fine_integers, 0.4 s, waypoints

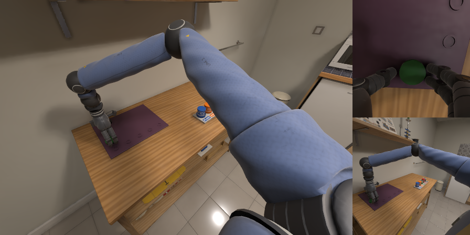R 770 100 30, -1 -1 -100, -95 -30 1, 64, tips 0 -44 176, 15 42 178, -15 42 178. Base. Head -24 40. Camera 134 -38 626, 70 -31 -64, -41 -91 0
77049,9985,3001,25220,-18504,-77,6364,0,-4372,17639,1517,4244,17797,-1517,4238,17789,0,0,0,-4218,6946

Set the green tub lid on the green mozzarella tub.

76999,9984,2844,25161,-18459,-138,4469,0,-3567,17623,1517,3526,17800,-1517,3521,17791,3,2,-2,-4216,6945
